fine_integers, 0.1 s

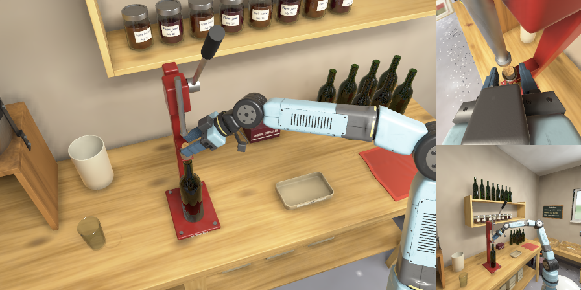R 856 -88 389, 72 33 -61, 42 -91 1, 46. Camera 438 499 1148, 33 -60 -73, -89 -46 -2
85558,-8824,38893,-26035,-5821,-12749,4623

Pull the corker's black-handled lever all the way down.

82628,-10007,40758,-25769,-5350,-12259,4623
